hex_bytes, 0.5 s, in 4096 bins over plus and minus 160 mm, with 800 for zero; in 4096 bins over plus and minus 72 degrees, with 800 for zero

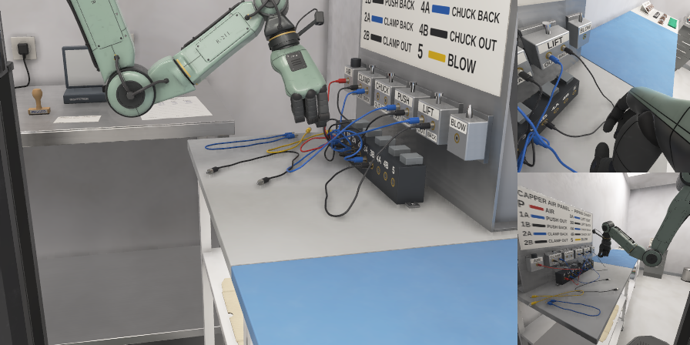R 114 323 1308, 14 94 31, 30 26 -92, 10, tips 22 36 129, 24 77 131, 8 52 90, -13 49 79. Base. Camera 477, 0 32 95, 100 1 0

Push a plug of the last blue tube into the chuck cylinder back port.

70B277A7C7D27C26BDEA1800800800800800800800800800800800800800800800
